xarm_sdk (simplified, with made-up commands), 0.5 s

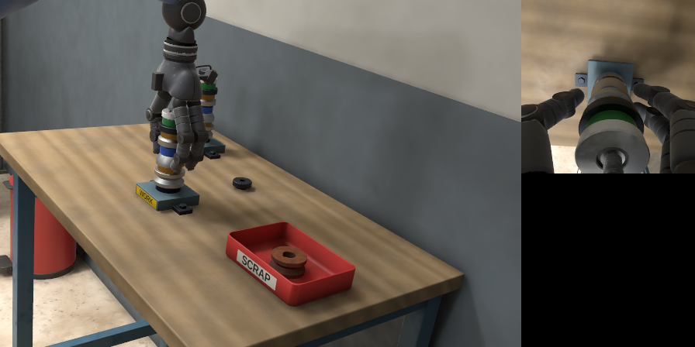R 742 166 96, 0 0 -100, 17 -99 0, 68, tips 0 -46 177, 15 44 178, -15 45 178. Camera 303 -885 497, 49 80 -35, 87 -47 14
arm.set_servo_cartesian([742.4, 165.5, 96.4, 179.9, -0.2, 9.6])
arm.set_gripper_position(378)
arm.move_thumb(0.0, -45.6, 176.8)
arm.move_index(15.2, 44.5, 178.4)
arm.move_middle(-15.2, 44.8, 178.3)

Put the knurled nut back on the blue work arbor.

arm.set_servo_cartesian([802.9, 175.5, 99.1, 180.0, -0.1, 10.6])
arm.set_gripper_position(384)
arm.move_thumb(0.0, -45.9, 177.2)
arm.move_index(15.2, 45.0, 178.5)
